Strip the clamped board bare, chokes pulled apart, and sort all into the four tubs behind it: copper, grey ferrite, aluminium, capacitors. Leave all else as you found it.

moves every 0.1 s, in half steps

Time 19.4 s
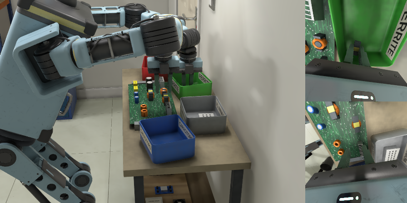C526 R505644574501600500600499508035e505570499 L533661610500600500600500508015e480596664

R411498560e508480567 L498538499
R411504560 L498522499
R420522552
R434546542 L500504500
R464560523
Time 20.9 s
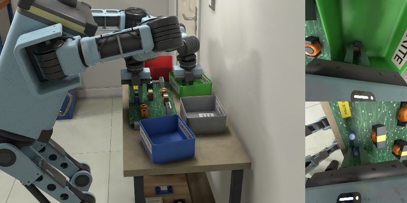C526 R482662590500600500600500508016e508576524 L533667610500600500600500508015e480599664

hold
hold
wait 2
R498492499 L500500500500500500510
R498484499 L500496500500500500509
R498474499 L500484500
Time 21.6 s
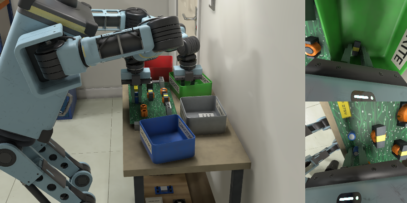C526 R481661590500600500600500508015e508576524 L533666610500600500600500508024e480599664

R501472498 L500470500e499476504
R507466487 L500452500
R514454473 L500434500
R523454447 L491420497
R534460423 L477414492
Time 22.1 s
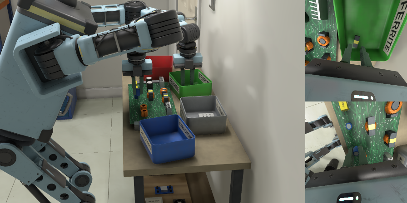C526 R484650583500600500600500508015e507570514 L532652610500600500600500508024e479591665

R541468408 L448434484e493458519
R543474403 L423462477e488466528
R543478401 L408484472
R545478401 L404494470500500500510
R545478401e447506397 L402504470499500502500
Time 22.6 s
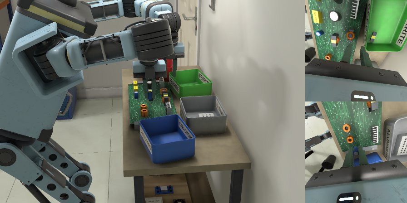C526 R495643560500600500600500508015e498569482 L515641604501600500600499508024e477583672

R545478401e441506403 L408514472
R545482401e440514413 L425534478
R545492403 L448550484
R536528423 L474554491e503524497
R525566447 L492548497e502518494
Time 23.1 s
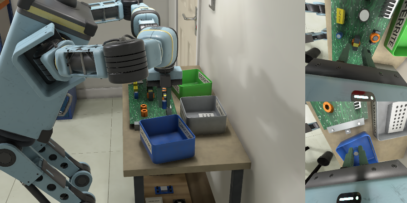C526 R508641532500600500600500508015e483575460 L495651598500600500600500508034e477588672

R512586472 L500534500
R503590492 L500520500
R500578500 L500510500
R499558502 L500504500500500500466
R500538500
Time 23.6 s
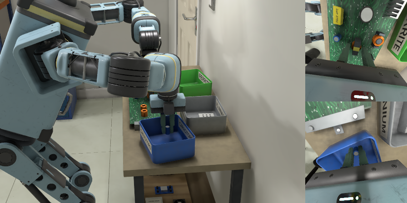C526 R510662528500600500600500508015e485583460 L495656598500600500600500508029e477590672

R500524500
R499510502
hold
hold
hold
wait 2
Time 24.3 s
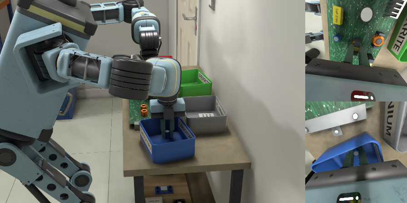C526 R510666529500600500600500508015e486584460 L495656598500600500600500508015e477590672

R500500500500500500510 L500492500
R500498500500500500509 L500484500
R500484500 L500476500
R498468499 L499472502
R498448499500498500500e489476494 L500462500e500492500
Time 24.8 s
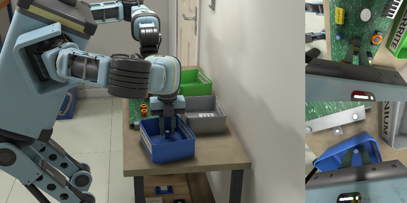C526 R510662529500600500600500508024e485583459 L495652598500600500600500508015e477588672

R502428501500496500500e487468493 L506448502e498468499
R501412509500496500500e490464499 L530440511
R502410524499496502500 L562442518
R505440557499496502500 L584466526
R509472590500496500500 L599488531
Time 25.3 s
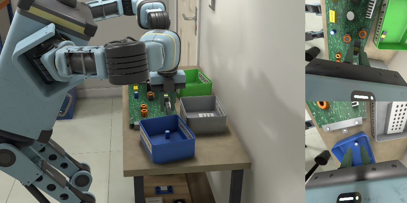C526 R510642532500600500599500512024e486574463 L504639601500600500600500508015e476582672

R509500607500494500500e567474592 L604500535e508504484
R507514606500494500511e563482599 L605502533501500498500e509502475
R506528598500496500500e554498593 L603506532e512508466
R505544582502496501500e545514584 L599518531e515516459
R505558553 L582542525
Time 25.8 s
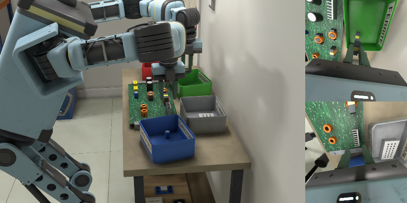C526 R512646562500600499599500517035e502571488 L534640611499600499600501508015e479584664

R502564524 L559570519
R501552504 L533586509
R500536500 L510590501
R500520500 L500578500
R500510500500500500465 L500560500e497526497
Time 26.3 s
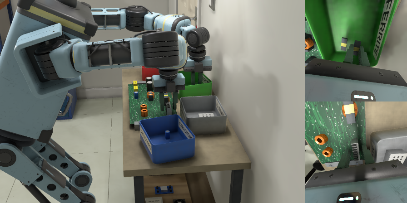C526 R512658565500600500599500517035e505578492 L543659613499600500600501508015e481597659

L500538500
L498522499
L498510499
L500504500
hold
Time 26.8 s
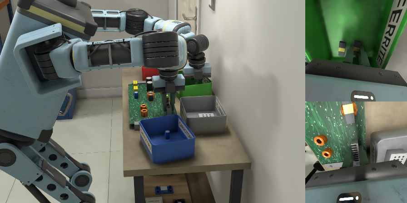C526 R512659565500600500599500515017e505578493 L543666614500600500600500508015e481599658

hold
R501494498 L501498498500500500510
R501488498 L500496500500500500509
R500480500 L500484500
R500470500 L498468499
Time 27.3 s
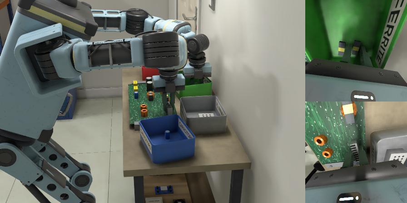C526 R512657565500600500599500516016e504577492 L543665614500600500600500508024e481599658

R499460497500500500500 L498448499
R504450499500504500500 L496432501
R521440501e492466499 L474426495e495454526
R539438503500504500500 L445430489e490454541
R564452506500506500500 L420444487e484462552
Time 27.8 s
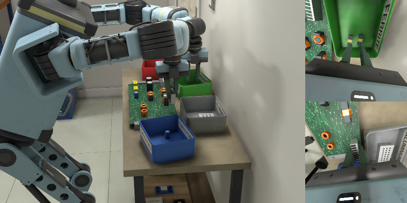C526 R517643565500600500599500514016e502570491 L537648612500600500600500508024e480589664

R585476505 L406462484500500500524e482472551
R594494504498504499500 L400478484e481480548
R594506504498506499500 L402492482499500502500e485488537
R582530503 L422528485
R564552504501504498500 L448560490
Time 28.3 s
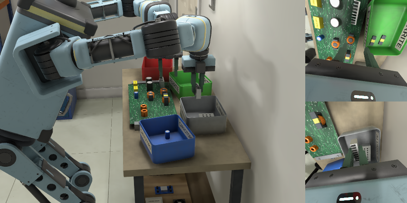C526 R540642566499600500600501510016e506573499 L512644608501600500600499508048e475585675

R537572503 L474574495
R513578500 L492568497
R501570498 L498554499
R498552499 L498536499
R498534499 L500520500
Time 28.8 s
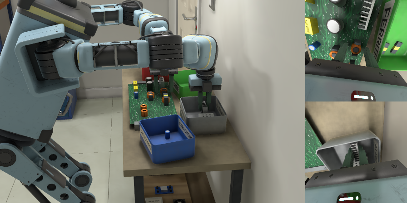C526 R545660567500600500600500508016e508583503 L509660607500600500600500508048e476594675

R500520500 L500510500
R500508500
R500502500
L500500500500500500460
L500500500500500500460
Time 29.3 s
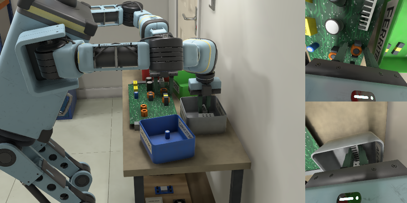C526 R545663567500600500600500508016e508585503 L509661607500600500600500508044e476595675

L500500500500500500460
L500500500500500500470
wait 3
L500496500
L500492500
L500480500e500482500
L500472500
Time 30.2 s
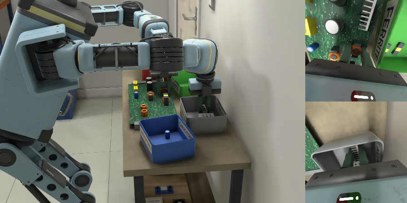C526 R545663567500600500600500508016e508585503 L509661607500600500600500508028e476594675

L500468500
hold
hold
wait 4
L501488498
L501498498500500500516
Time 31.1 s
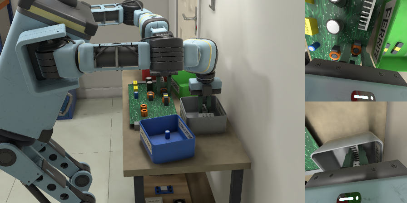C526 R545663567500600500600500508016e508585503 L509660607500600500600500508028e476593675

hold
L500500500
hold
L500504500499502497500
L501502498497510490500
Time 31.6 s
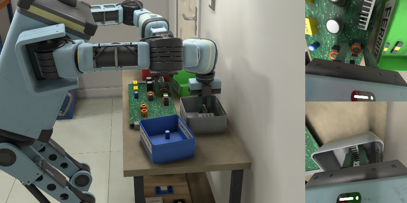C526 R545663567500600500600500508016e508585503 L509660607501600500600499507044e476593675

L499502497496522486500
L501500498498526482500
L501500498496526482500
L499500496496528482500
L499500496496528482500
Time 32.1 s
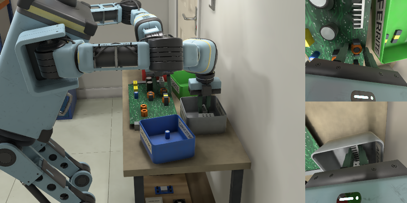C526 R545663567500600500600500508016e508585503 L509660606515599496598485487044e473593680

L499500496496528482500
L501500496496526482500e489498519
L499500496496526482500
L499500496496524482500
L499504497498516489500
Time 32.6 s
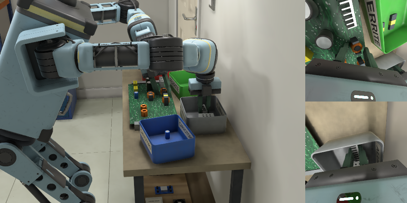C526 R545663567500600500600500508016e508585503 L509660605530595487587467464044e470594685

L501504498499506496460
L504506499500500500460
L504506499499498502463
L507504498500500500500
L512504496
